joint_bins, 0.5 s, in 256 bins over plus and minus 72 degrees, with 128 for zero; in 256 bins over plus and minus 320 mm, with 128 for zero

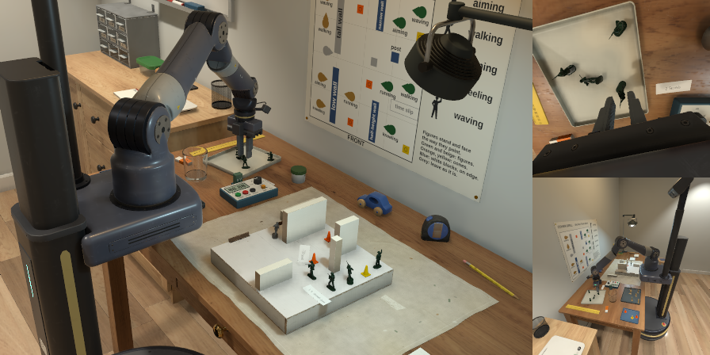R joints -31 72 55 0 53 16, 561 306 60, 0 -1 -100, 26 -96 1, 23. Torso joints 566. Base. Camera -451 -1126 861, 54 71 -45, 80 -60 2

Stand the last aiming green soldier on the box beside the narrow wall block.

128 132 126 128 126 128 54 128 128 128 128
